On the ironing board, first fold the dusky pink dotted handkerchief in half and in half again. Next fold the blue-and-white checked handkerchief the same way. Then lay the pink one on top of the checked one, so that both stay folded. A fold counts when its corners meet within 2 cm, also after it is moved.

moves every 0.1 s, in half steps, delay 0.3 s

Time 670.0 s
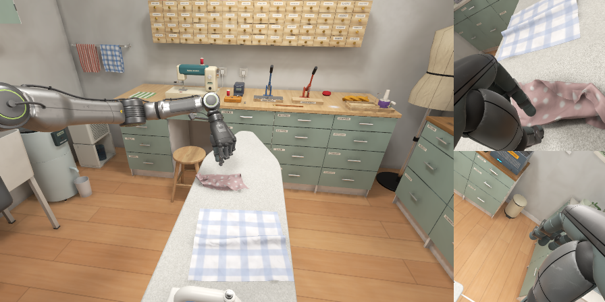C529 R516479299500600500599500487114t518487647i525624648m505625649r485625645l467623622e443488270 L495631458500600500454500589006t518461648i519427649m508448588r488452579l474454571e405583468

L497500488501456498500
L496502485501450498500
L496502485501448498500
L496502485500448500500
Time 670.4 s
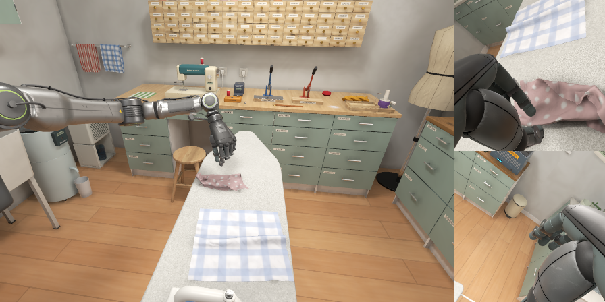C529 R516479299500600500599500487114t518487647i525624648m505625649r485625645l467623622e443488270 L495631458499600500447500585006t518461648i519427650m508448588r488452579l474454571e402582469

L497502483498448499500
L497500483498448499500
L497500483499448497500
L496502485501446498500
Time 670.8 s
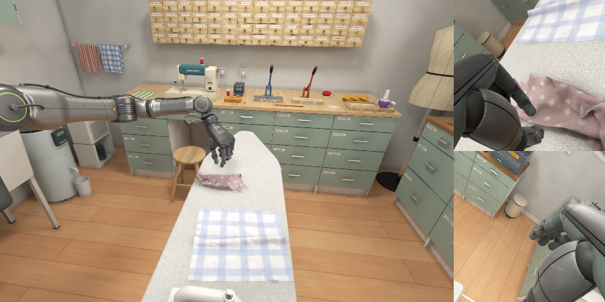C529 R516479299500600500599500487114t518487647i525624648m505625649r485625645l467623622e443488270 L495632456499600500426499567006t518461648i519427650m508448588r488452579l474454571e394581473

L496502485501446498500
L497502483500446500500
L497502483500446500500
L497502483500446500500
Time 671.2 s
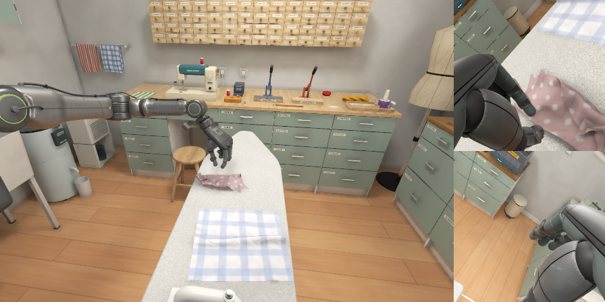C529 R516479299500600500599500487114t518487647i525624648m505625649r485625645l467623622e443488270 L495633454499600500410500544006t518461648i519427650m508448588r488452579l474454571e389579475

L496502485500448500500
L496504485500448500500
L497504488500450500500
L499506488500454500500
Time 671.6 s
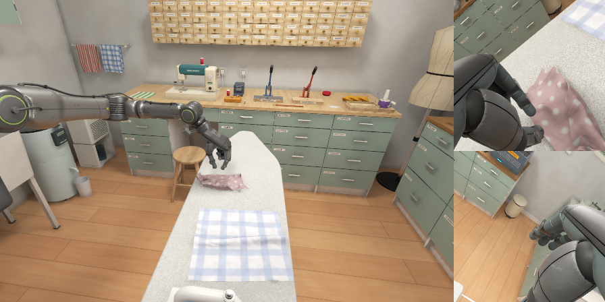C529 R516479299500600500599500487114t518487647i525624648m505625649r485625645l467623622e443488270 L495634451499600500401499516006t518461648i519427649m508448588r488452579l474454571e386580475

L498508490501462498500
L498518490501474498500
L497528492
L496538494
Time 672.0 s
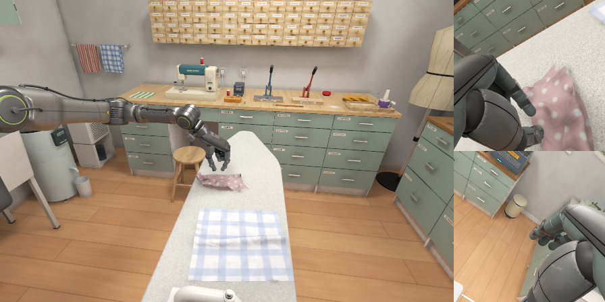C529 R516479299500600500599500487114t518487647i525624648m505625649r485625645l467623622e442488270 L494635450499600499401499489006t518461648i519427649m508448588r488452579l474454571e386585473

L497542497
L497542497
L498538499
L497526497
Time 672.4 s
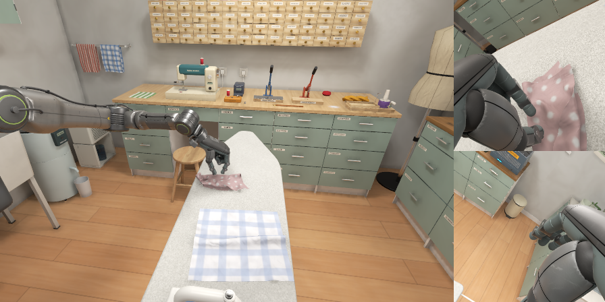C529 R516479299500600500599500487114t518487647i525624648m505625649r485625645l467623622e442488270 L494639448500600499402500478006t518461648i519427649m508448588r488452579l474454571e387591470

L496514498
hold
hold
L498500499i500501500
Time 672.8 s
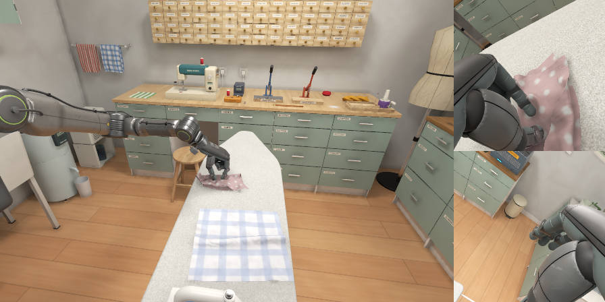C529 R516479299500600500599500487114t518487647i525624648m505625649r485625645l467623622e442488270 L494646448500600499402500478006t518461648i519427650m508448588r488452579l474454571e386597468

hold
Lt500502500i500499500
L496500498t500505500i499494499
L495502498t500508500i499489499
L493500497t500513500i499484500
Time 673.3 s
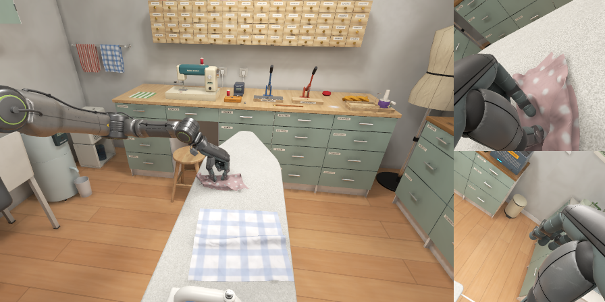C529 R516479299500600500599500487114t518487647i525624648m505625649r485625645l467623622e442488270 L495646448500600500402500478006t518461648i519428649m508448588r488452579l474454571e386598467

L493500497t500518500i499482500
L490500498t500521500i500481500
Lt500521499i500481499
L492500499499498502500t500522499i500483499
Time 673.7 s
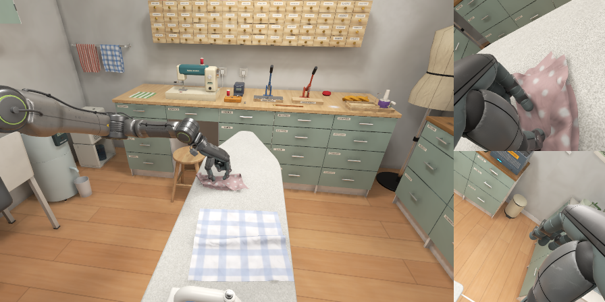C529 R516479299500600500599500487114t518487647i525624648m505625649r485625645l467623622e442488270 L494646448500600499402500478020t518469647i518416648m508448588r488452579l474454571e386598467

L493500497t500521499i500486499
L491498496t500519498i500496501
Lt500517498i500498501
L491498496t501515498i501495501
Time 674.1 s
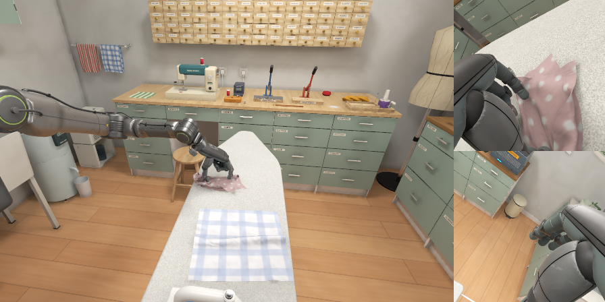C529 R516479299500600500599500487114t518487647i525624648m505625649r485625645l467623622e442488270 L493647448499600499403499478055t518493647i518393648m508448588r488452579l474454571e385598467

L493498497t501502502i501492501
L493498497t500497503i501490500
Lt499498502i501488497
L495498498
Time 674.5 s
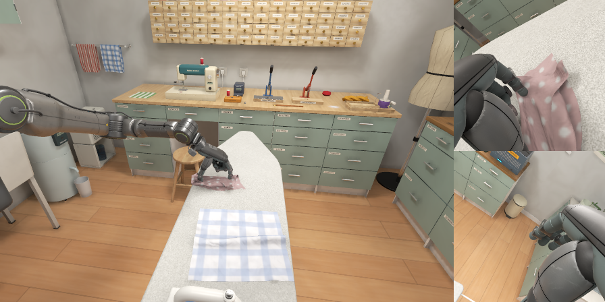C529 R516479299500600500599500487114t518487647i525624648m505625649r485625645l467623622e442488270 L492646448499600499403499477078t519513645i518387649m508448588r488452579l474454571e385597468

L495498498i500496498
L493496497i499502501
L493496497i499504502
L493496497
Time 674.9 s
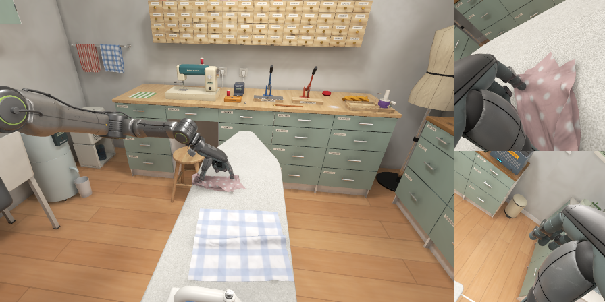C529 R516479299500600500599500487114t518487647i525624648m505625649r485625645l467623622e442487270 L492647447499600499403499477082t518510648i519375647m508448588r488452579l474454571e384597468

L493498497
L493498497
L493498497501498498500
L493498497
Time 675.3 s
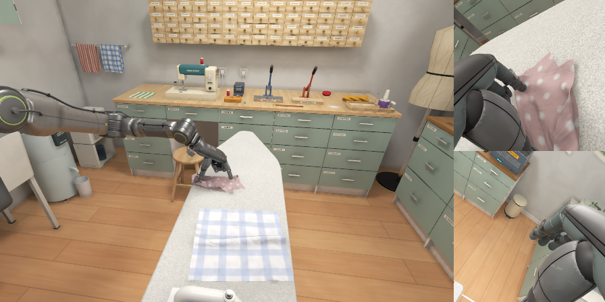C529 R516479299500600500599500487114t518487647i525624648m505625649r485625645l467623622e442487270 L491647447499600499403499477080t518510648i518378648m508448588r488452579l474454571e384597468

L493498497
L493498497
L493498497
L493498497
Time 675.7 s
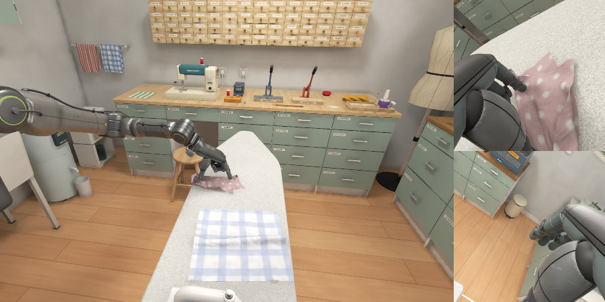C529 R516479299500600500599500487114t518487647i525624648m505625649r485625645l467623622e442487270 L491647447500600499403500476080t518510648i518378648m508448588r488452579l474454571e383597468

L493498497
L493498497
L493498497
L493498497
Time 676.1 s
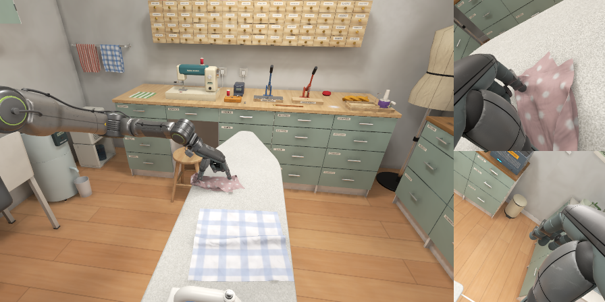C529 R516479299500600500599500487114t518487647i525624648m505625649r485625645l467623622e442488270 L490647447500600499403500476080t518510648i518378648m508448588r488452579l474454571e382597469

L493498497
L493498497
L493498495
L493498495500498500500
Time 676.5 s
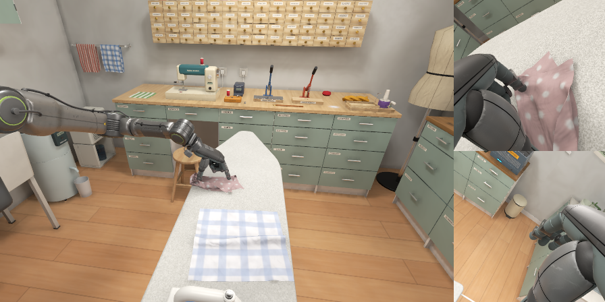C529 R516479299500600500599500487114t518487647i525624648m505625649r485625645l467623622e442488270 L489647446500600499403500476080t518510648i518378648m508448588r488452579l474454571e382596469

L493498497
hold
L495494498
L496478498
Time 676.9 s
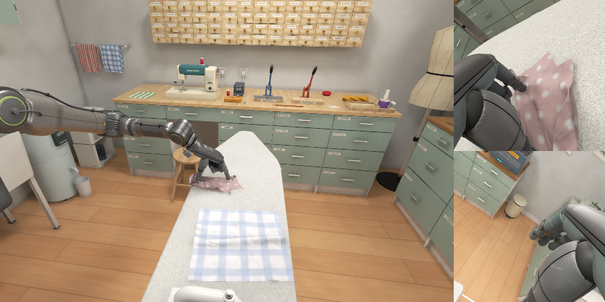C529 R516479299500600500599500487114t518487647i525624648m505625649r485625645l467623622e442488270 L488647446500600499403499476080t518510648i518378648m508448588r488452579l474454571e381596469

L498458499
L501440503500502500500
L505434504500506500500
L509444509500518500500
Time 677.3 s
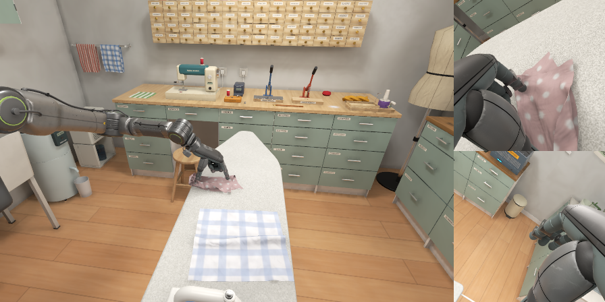C529 R516479299500600500599500487114t518487647i525624648m505625649r485625645l467623622e442488270 L488646446500600499403499475080t518510648i518378648m508448588r488452579l474454571e381596469

L514458513500530500500
L520470520500542500500
L522476525500548500500
L525478528501550498500
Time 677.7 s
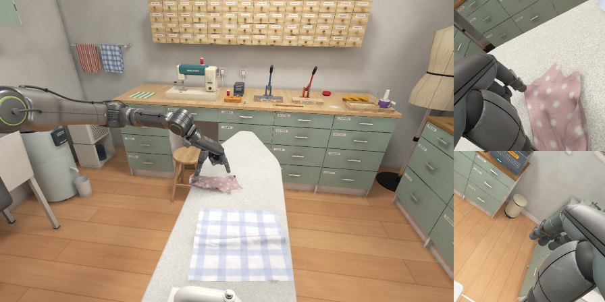C529 R516479299500600500599500487114t518487647i525624648m505625649r485625645l467623622e442488270 L489637447499600499402499480080t518510648i518378648m508448588r488452579l474454571e383587473

L526478529499550497500
L526480529499550497500
L527478527499550497500
L524480524501544498500
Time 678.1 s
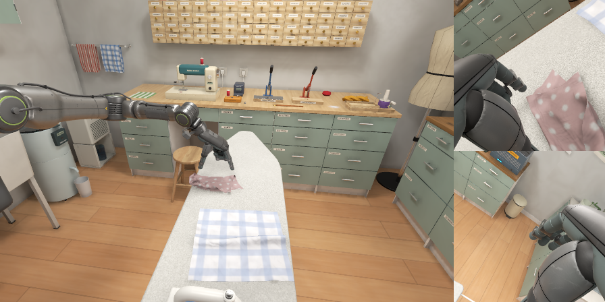C529 R516479299500600500599500487114t518487647i525624648m505625649r485625645l467623622e442488270 L493633451499600500400499505080t518510648i518378648m508448588r488452579l474454571e384580475

L520484520501538498500
L512488512501524498500
hold
hold
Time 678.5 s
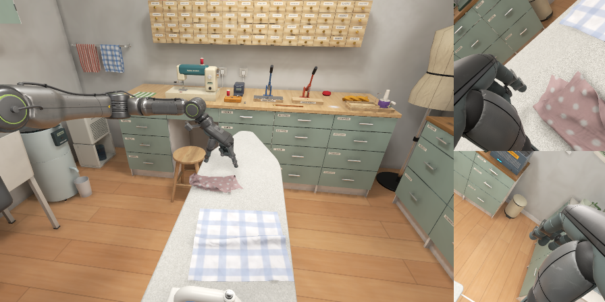C529 R516479299500600500599500487114t518487647i525624648m505625649r485625645l467623622e443488270 L497631455499600500405500530080t518510648i518378648m508448588r488452579l474454571e388578475

hold
hold
hold
L471498502t500498501i500504501
L444500508500498500500t500494501i500508501
